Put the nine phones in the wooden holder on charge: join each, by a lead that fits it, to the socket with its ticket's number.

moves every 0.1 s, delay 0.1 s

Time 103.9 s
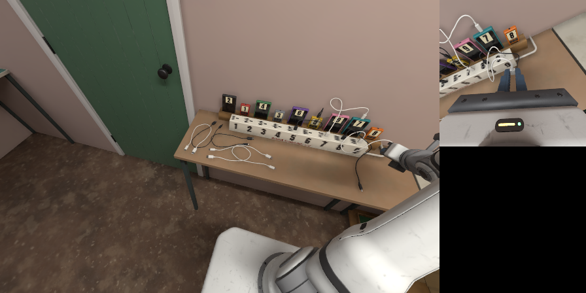C551 R656637352524564573584525451011e592528278

R464467533512496509500
R466471537507494500500
R471477540504492494500
R481487546500492489500
R492497551498493486500
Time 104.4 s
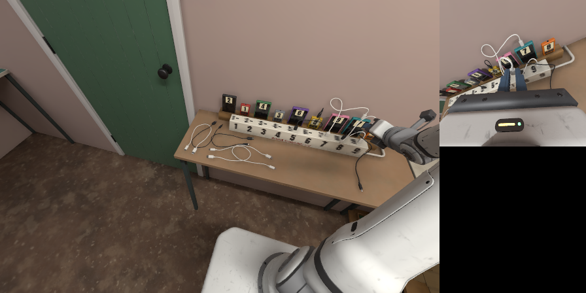C551 R639623370514553584586536464011e583524279

R502507554495495484500
R507513552494496483500
R504515545493496484500
R498515537493496487500
R493511523494496491500
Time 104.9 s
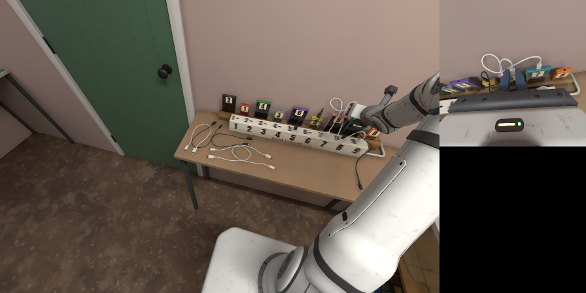C551 R639628396521556580595508470011e584531294

R492508511496497495500
R495505503
R498504500
hold
R500501499
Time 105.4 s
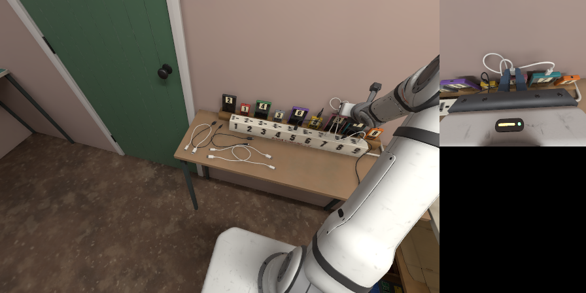C551 R637631401522558578596500473011e583534299

hold
hold
R500503500
R501506500
R501507500
R500506500500500499500
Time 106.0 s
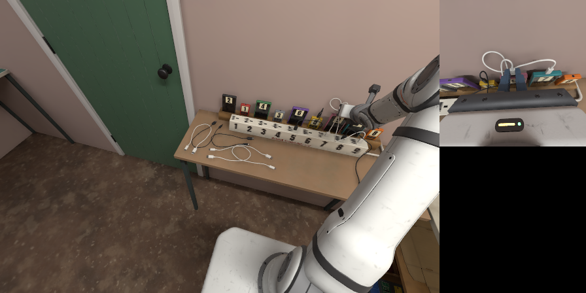C551 R637633401522559578596500473011e584534300

R499505499
R499507499
R500508500
R500510500
R500510500
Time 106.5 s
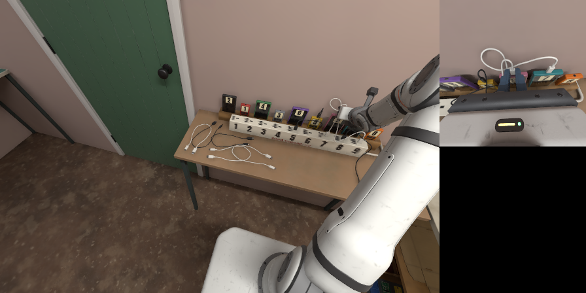C551 R637635401522557579596499473011e585535301

R500509500
hold
hold
R500504500
R500500500
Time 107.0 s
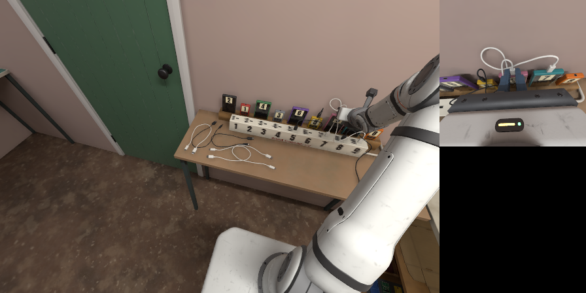C551 R637635401522557579596499473011e585536302

hold
R500499500
hold
hold
hold
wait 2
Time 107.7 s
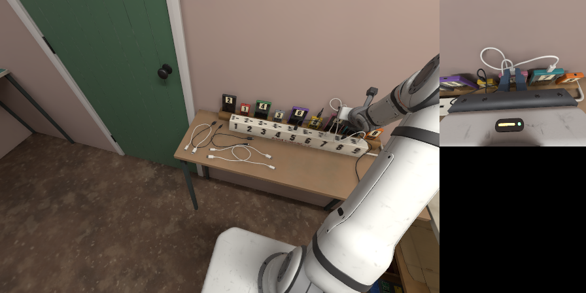C551 R637635401522559578596500473011e584536301

hold
hold
R500499500500500500514
R500499500500500500510
hold
R499499499
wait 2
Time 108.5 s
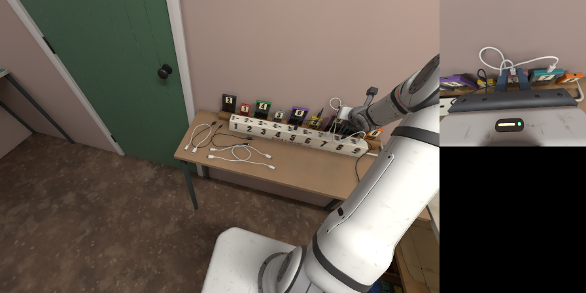C551 R637635401522559578596500473021e584535301

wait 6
R498493490
R495486479499501500500
R491480466495503497500
R489481459489505493500
R489485458485505492500
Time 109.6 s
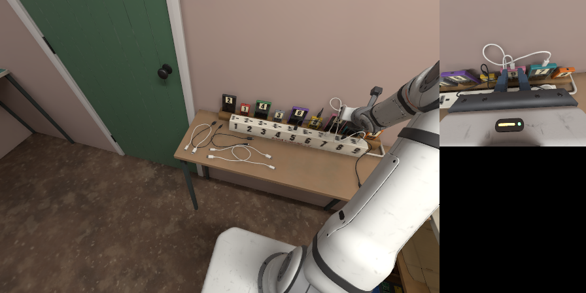C551 R635630393524560576596497471021e580530295

R490490459483505492505
R497497462482506493500
R502503464481507494500
R507509468480507497500
R510512472480506499497
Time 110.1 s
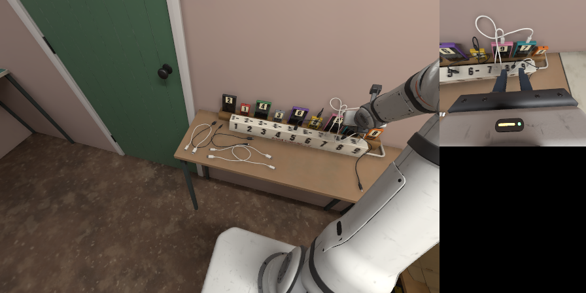C551 R632626372540575553591476466026e569521283

R511514478482505500500
R511512483485505500500
R508509488489504500500
R505505492493502500500
R502502496496501500500
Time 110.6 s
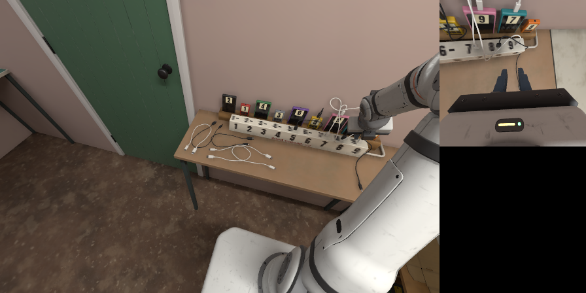C551 R637631362544586526588465466023e571523286

R501500499
hold
hold
R502506495496500501500
R505513490491500502500
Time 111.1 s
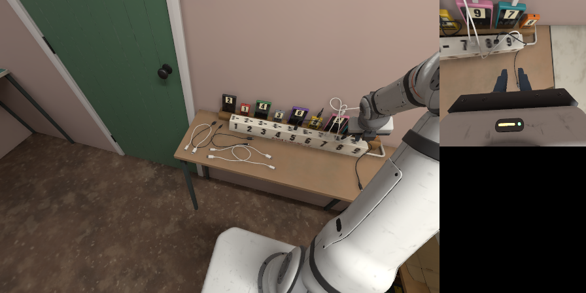C551 R637632361544587523587464467023e572524287

R508519487485500503500
R508521485482500504500
R507520484481500505500
R507519484482499506500
R507518485482499507500
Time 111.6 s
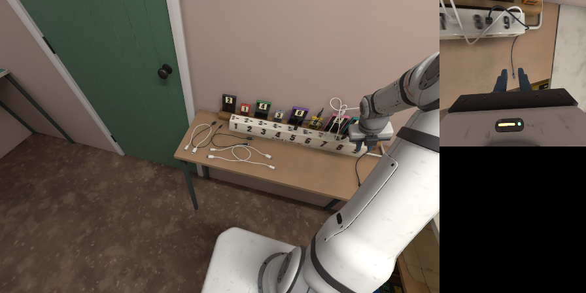C551 R641641354539592500590462476023e577529294

R507519486482499508500
R507519487483499509500
R507519486484499510500
R507518486484500511500
R507519487485500512500
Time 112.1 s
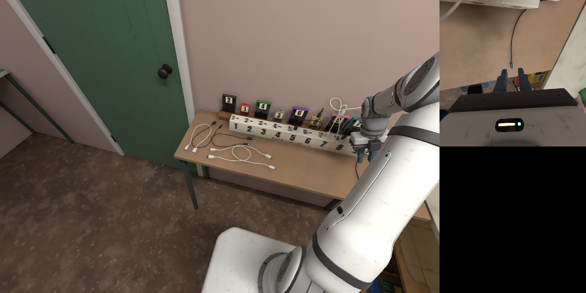C551 R644650347525593472595471489023e587539304

R507521488486500513500
R506522487487501514500
R505521489488501513500
R504520491490500512500
R502516494494500509500
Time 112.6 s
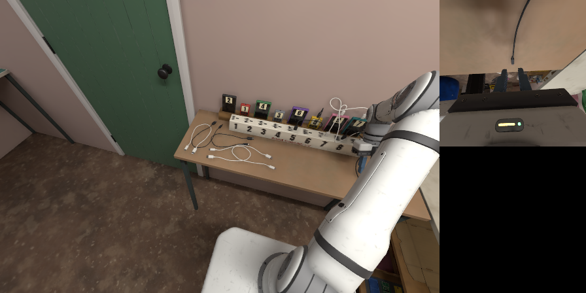C551 R648661341503586449599492493023e599554313

R501511497497500505500
R500504499498500502500
R500501499
hold
hold
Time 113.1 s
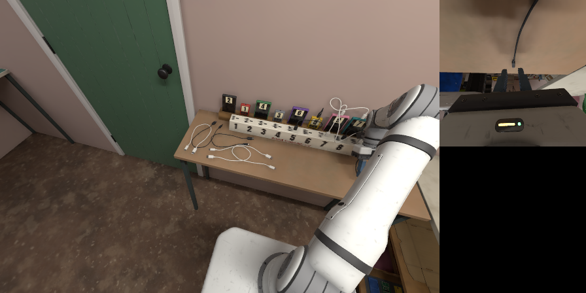C551 R649666339496582444600501494023e603561316

R500510490499503500500
R500520481498506500500
R500521483498505500500
R500513493
R500506499
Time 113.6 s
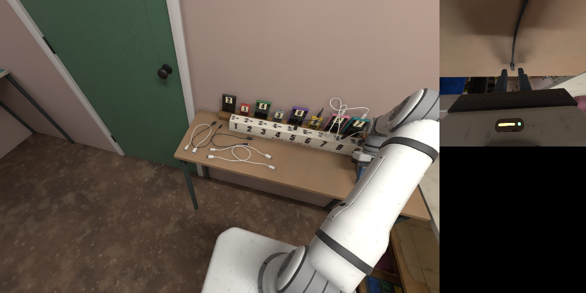C551 R648672334492581442599501488023e605564316

hold
hold
R499500500500500500486
hold
R500500500
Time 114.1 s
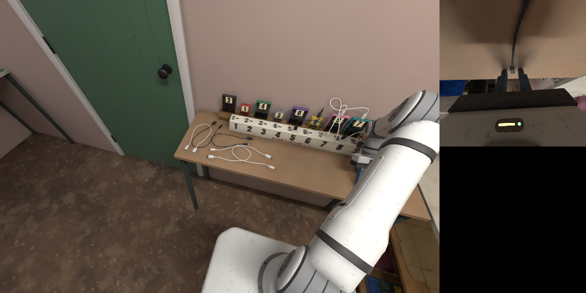C551 R649674333493581442599500488021e606565316

hold
hold
R500503499
R500505499
R500505499
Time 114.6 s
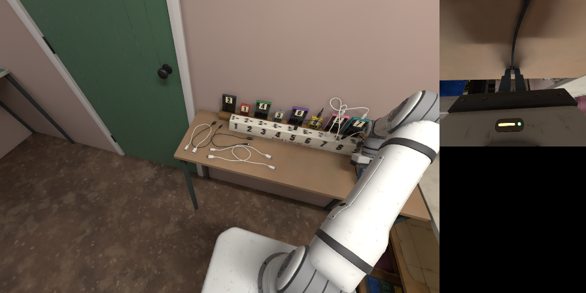C551 R649674333493581442599500488009e606565316

hold
R500500499
R500498500500500500497
hold
R499498500500500500497
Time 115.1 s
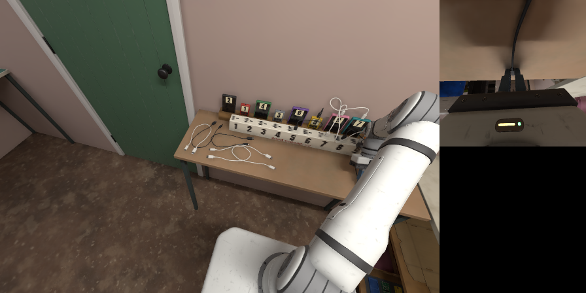C551 R649674333492581442599500488009e606565316

R499499500500500500497
R500500500
hold
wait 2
R500495500505503504500
R500491500511505507500
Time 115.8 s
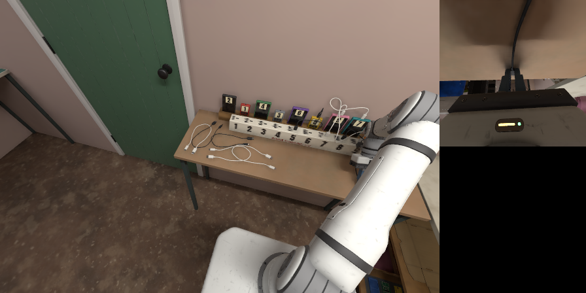C551 R648674333492581442599501487008e606565316

R501489499516507511500
R499489499520509513500
R500490501522510513500
R500488502523509512500
R501489503523509511500
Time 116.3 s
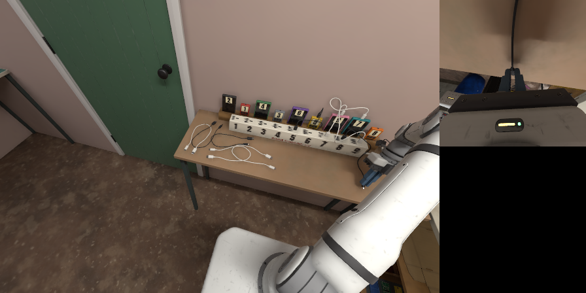C551 R648669333468591474594527478008e611558305

R503489504524510509500
R503490505524510507500
R503490506525510506500
R503491507525511504500
R504491507524512503500
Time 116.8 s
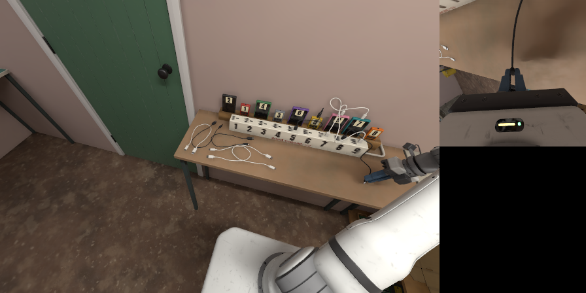C551 R650664336455587520585549479008e615551291

R504490508524513501500
R505490509524514498500
R505489510522516496500
R505488512521517493500
R506487514518517490500
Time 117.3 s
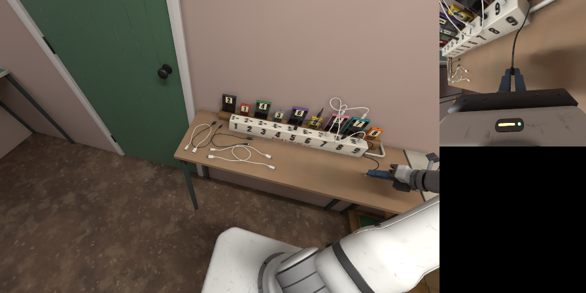C551 R652659341467571563581555480008e616547281

R507487515516518487500
R509485517512518484500
R511483520508517481500
R513480524504515479500
R514478528501514478500
